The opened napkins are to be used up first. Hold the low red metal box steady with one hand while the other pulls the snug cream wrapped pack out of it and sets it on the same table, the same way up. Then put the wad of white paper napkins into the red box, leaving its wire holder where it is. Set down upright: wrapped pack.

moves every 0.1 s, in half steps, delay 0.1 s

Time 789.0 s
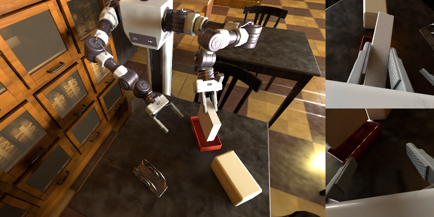C548 R517660369569540440434500425104e418604443 L554635363511565425401500485033e598585441

hold
hold
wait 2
L498494502
L498494500
hold
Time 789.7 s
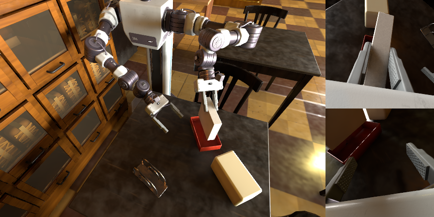C548 R517660369569540440434500425104e418604443 L553634363511565425401500485033e598585441

hold
hold
L498512504
L498530502
L500548502
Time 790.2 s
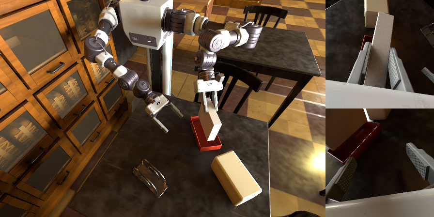C548 R517660369569540440434500425104e418604443 L553637363511565425401500485033e598586441

L500556502
L500548504
L498532504
L498518504
L498512504
